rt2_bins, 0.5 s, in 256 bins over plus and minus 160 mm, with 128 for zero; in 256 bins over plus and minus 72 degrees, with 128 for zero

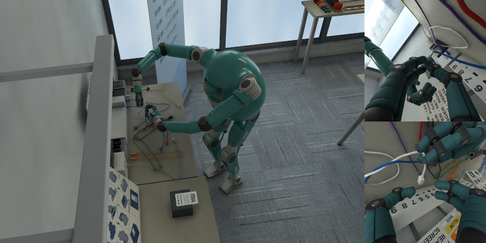R 529 -318 867, 33 53 -78, 13 79 60, 34, tips 0 -26 129, 12 25 130, -12 25 131. L 478 -287 850, -11 -99 -9, 78 -3 -62, 0, tips 0 8 146, 12 -5 148, -12 -4 147. Base. Camera 1191 1276 2312, -39 -62 -69, -82 57 -5

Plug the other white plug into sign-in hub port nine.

0 122 136 124 161 142 125 186 128 128 128 128 128 128 128 128 128 124 137 129 128 123 119 255 128 128 128 128 128 128 128 128 128 128 128 128
